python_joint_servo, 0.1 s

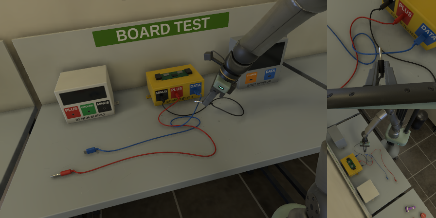R joints 59 17 19 118 36 36 -88, 461 -249 934, 47 16 -87, 32 -95 0, 12. Torso joints 446. Base. Camera 117 344 1377, 57 -60 -57, -76 -65 -8
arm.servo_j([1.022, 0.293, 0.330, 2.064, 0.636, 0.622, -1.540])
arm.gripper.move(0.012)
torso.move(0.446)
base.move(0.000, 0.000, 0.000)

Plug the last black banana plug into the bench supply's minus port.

arm.servo_j([0.862, 0.267, 0.311, 2.099, 0.618, 0.470, -1.261])
arm.gripper.move(0.000)
